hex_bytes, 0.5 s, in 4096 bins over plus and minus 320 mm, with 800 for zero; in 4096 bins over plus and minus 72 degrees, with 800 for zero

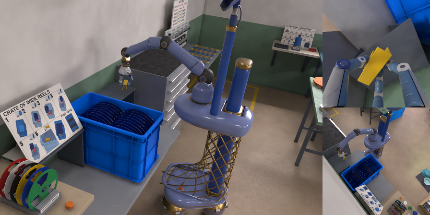R -192 906 2010, -1 100 -1, -100 -1 -2, 20, tips 0 -26 146, 5 13 141, -5 13 140. Base. Camera 1293, 5 47 88, 100 -10 0

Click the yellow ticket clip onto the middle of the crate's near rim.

AC367F6CB7BE7B7407D51800800800800800800800800800800800800
